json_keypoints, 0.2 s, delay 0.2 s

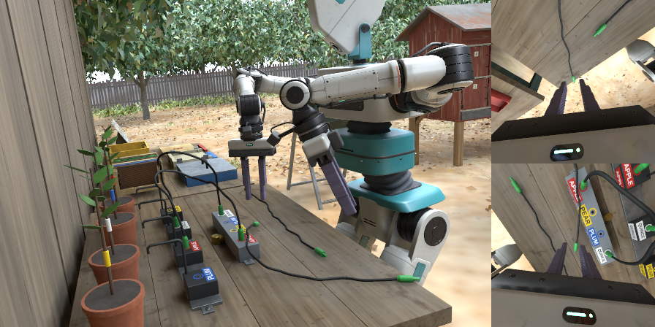R 486 32 911, 3 4 -100, 76 -65 0, 32. L 439 393 969, -29 24 -92, -63 -77 0, 32. Base. Camera 944 1036 1266, -39 -89 -23, -91 42 -9
{"right": {"points": [482.2, 26.9, 1031.2, 466.2, 48.6, 911.4, 506.2, 14.6, 911.4]}, "left": {"points": [473.9, 363.4, 1080.5, 422.3, 372.3, 969.4, 455.4, 412.9, 969.6]}, "base": [0.0, 0.0, 0.000]}

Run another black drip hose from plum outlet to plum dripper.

{"right": {"points": [491.3, 26.0, 1006.9, 461.6, 30.6, 887.8, 503.2, -1.3, 887.7]}, "left": {"points": [435.4, 405.2, 1012.5, 363.6, 425.5, 914.9, 394.7, 467.7, 914.8]}, "base": [0.1, 0.0, 0.000]}
